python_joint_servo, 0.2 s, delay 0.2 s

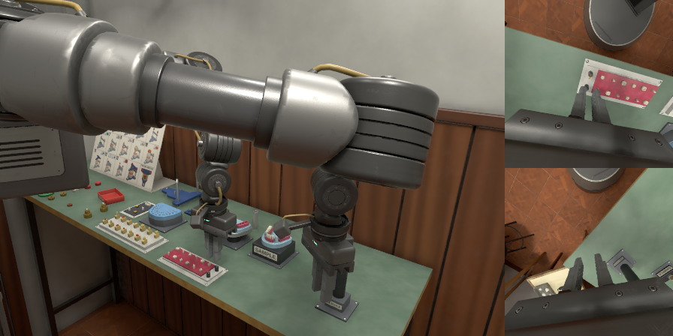R joints 81 36 -103 97 -72 -9 159, 502 -269 138, 0 1 -100, 15 99 1, 23. L joints 81 -1 -126 97 -56 -12 -144, 403 41 61, 0 1 -100, -49 87 1, 12. Torso joints 919. Base. Camera 115 -726 587, 43 84 -34, 89 -45 2
right.servo_j([1.415, 0.633, -1.802, 1.702, -1.259, -0.164, 2.777])
right.gripper.move(0.023)
left.servo_j([1.419, -0.016, -2.191, 1.688, -0.975, -0.215, -2.510])
left.gripper.move(0.012)
torso.move(0.919)
base.move(0.000, 0.000, 0.000)

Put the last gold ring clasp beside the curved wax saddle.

left.servo_j([1.357, -0.051, -2.226, 1.614, -0.939, -0.238, -2.583])
base.move(0.000, 0.000, -0.001)
